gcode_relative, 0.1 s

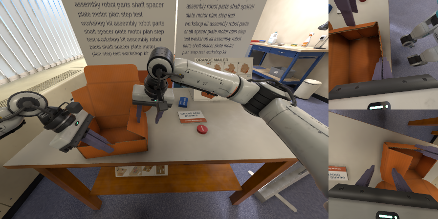R 512 -49 915, 31 16 -94, 12 97 21, 65. L 456 114 851, -5 -50 -86, -99 13 -2, 3. Base. Head -15 36. Camera 154 -23 1226, 78 -21 -59, -26 -96 0

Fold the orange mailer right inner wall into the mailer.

T1 G91 G1 X0.6 Y4.5 Z-3.3 A-2.7 B-1.1 C-0.4 S65.6
T2 G91 G1 X0.0 Y0.0 Z0.0 A0.0 B0.0 C0.0 S0.2
